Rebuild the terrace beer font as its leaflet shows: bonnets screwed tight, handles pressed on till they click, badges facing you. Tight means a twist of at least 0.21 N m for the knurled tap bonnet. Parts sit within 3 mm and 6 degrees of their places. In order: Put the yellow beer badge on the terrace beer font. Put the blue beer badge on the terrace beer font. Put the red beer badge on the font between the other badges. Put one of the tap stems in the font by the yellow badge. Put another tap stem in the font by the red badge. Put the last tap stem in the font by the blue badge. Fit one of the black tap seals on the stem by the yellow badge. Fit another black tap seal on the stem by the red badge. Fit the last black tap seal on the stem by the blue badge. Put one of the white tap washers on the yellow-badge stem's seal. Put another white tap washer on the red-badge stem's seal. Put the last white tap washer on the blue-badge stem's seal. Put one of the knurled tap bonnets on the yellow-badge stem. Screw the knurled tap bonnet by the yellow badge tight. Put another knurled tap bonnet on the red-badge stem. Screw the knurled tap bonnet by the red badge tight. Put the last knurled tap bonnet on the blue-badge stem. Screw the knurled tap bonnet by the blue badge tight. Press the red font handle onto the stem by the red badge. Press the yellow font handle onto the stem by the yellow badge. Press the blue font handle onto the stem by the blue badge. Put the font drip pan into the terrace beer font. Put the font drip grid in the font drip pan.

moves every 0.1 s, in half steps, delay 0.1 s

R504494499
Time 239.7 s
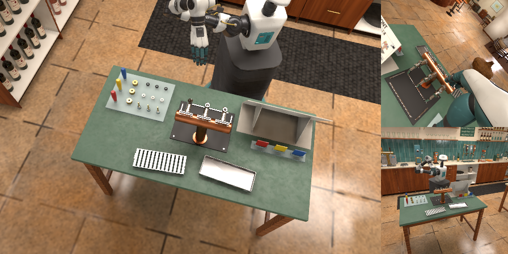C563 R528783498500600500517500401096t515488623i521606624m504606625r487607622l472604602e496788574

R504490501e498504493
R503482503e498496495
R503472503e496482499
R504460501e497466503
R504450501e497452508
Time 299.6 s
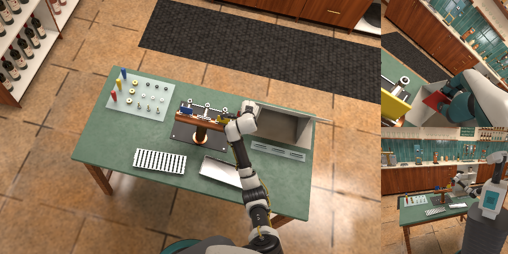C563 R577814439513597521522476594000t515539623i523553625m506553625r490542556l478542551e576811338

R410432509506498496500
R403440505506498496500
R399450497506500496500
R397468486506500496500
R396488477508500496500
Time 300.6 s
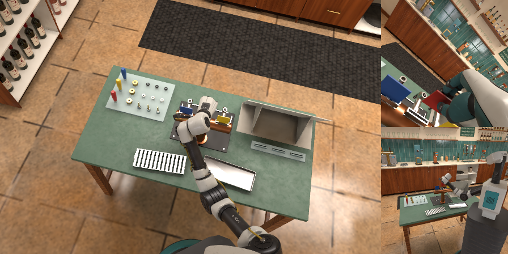C563 R533807434519593530520466592000t515539623i523553625m506553625r490542556l478542551e540810331

R497528497
R499512497
hold
hold
hold
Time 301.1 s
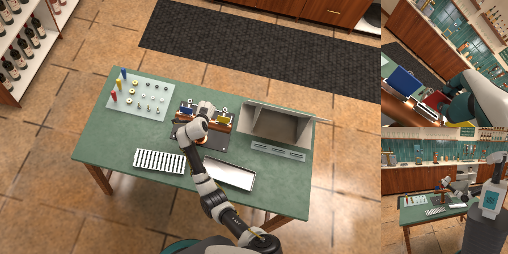C563 R533812434519593530520466592000t515539623i523553625m506553625r490542556l478542551e541811329

hold
R501498496501498498500
R501502496499494496500
R500506494499492496500
R499508496
R499506496
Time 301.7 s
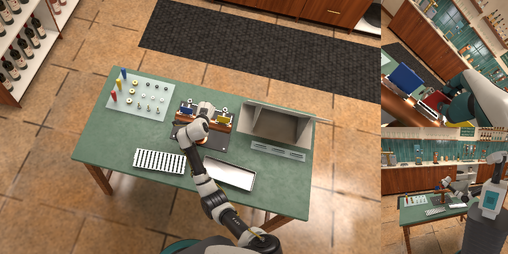C563 R533814434520593531515466593000t515539623i523553625m506553625r490542556l478542551e542813328

R499504497
hold
R498500495
hold
R496498494
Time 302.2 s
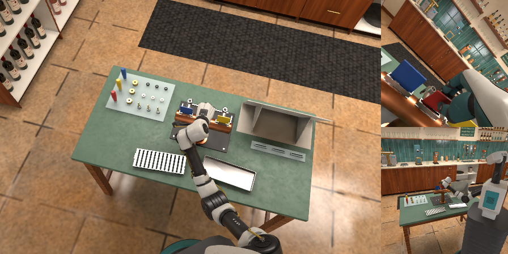C563 R533815434520593531515466593000t515539623i523553625m506553625r490542556l478542551e542813328

R496496499497500501500
R497496503489502502500
R500494506484502505500
R499496508481502506500
R501496509481502506500
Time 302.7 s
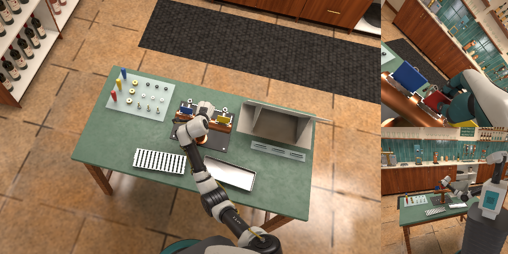C563 R533816435518596521517476595000t515539623i523553625m506553625r490542556l478542551e542809332

R502496507483502507500
R502496505485502506500
R503498503489502507500
R504500501495502509500
R505502498499500510500
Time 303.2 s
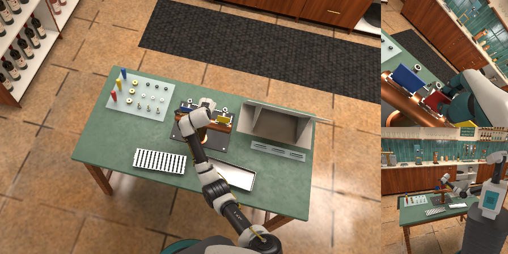C563 R533816437512599509520488597000t515539623i523553625m506553625r490542556l478542551e543803338

R506504496502500511500
R506506496502500511500
R506508496501500509500
R503504497502500505500
hold
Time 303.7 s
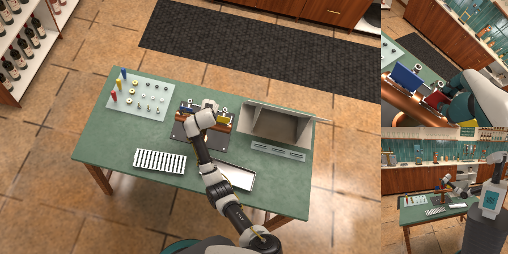C563 R535819436503599511521489597000t515539623i523553625m506553625r490542556l478542551e546806337

R499498496
hold
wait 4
R499498496t500513495i499494498m500492496r500501499
hold
hold
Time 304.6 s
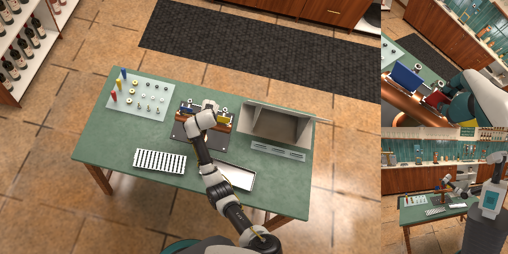C563 R535819436503599511521489597000t515539623i524554625m506553625r490543556l478542551e546807336

Rt500511496i499495498m499494497
Rt500505499i499498499m499497499
Rt500499500i500501500m500501500
Rt500497500i500503500m500503500
Rt500495500i500505500m500505500
Rt500493500i500508500m500509500r500498504l500499503
Rt500495500i500506500m500507500r500499503
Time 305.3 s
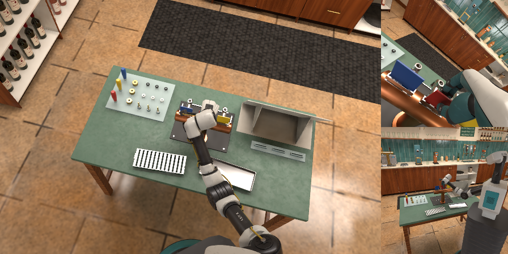C563 R535819436503599511521489597007t515535624i524557625m506557625r490543556l478542551e547807336

Rr500498507l501498506
R499494497r500500504l500499504
R499482497t500500501r500499503l500500503
R499466497r500500502l500500502
R501450496r500500502
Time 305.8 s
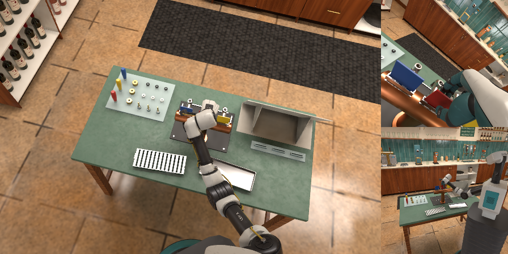C563 R535817436503599511521489597016t515531624i524562625m506563625r490541562l478540557e546806337

R505442493r500500502
R524434487r500500502l501500501
R550432477
R567440472l500500501
R570456469r500499501
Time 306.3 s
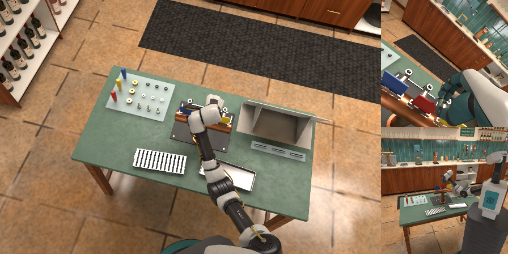C563 R542802433503599511521488597016t515531625i524562625m506563625r490541565l479540559e551803341

R555472477
R535482485
R514490490
hold
R499496496
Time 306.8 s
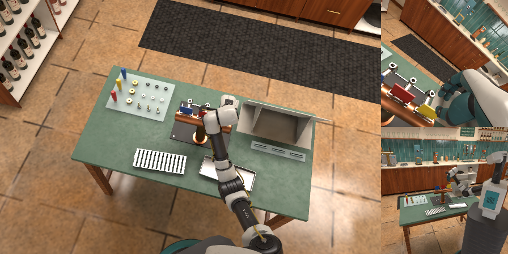C563 R552798429503599511521489597016t515531625i524562625m506563625r490540566l478540559e557805342

hold
hold
hold
R499496497i500501501
Rt499492502i499510503m499494496
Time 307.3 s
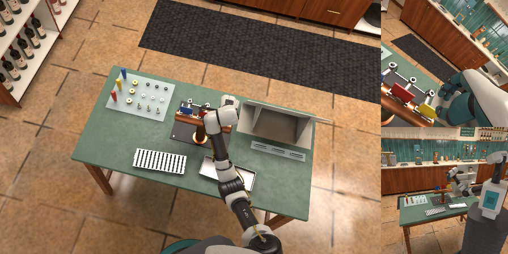C563 R553798429503599511521489597016t515531625i524562625m506563625r490540566l478540559e557805342

Rt499478502i498525503m499483481
Rt500465500i496535500m499480462
Rt501464497i493533496m500488458
Ri496520495m500496473
Ri495509497m501500488
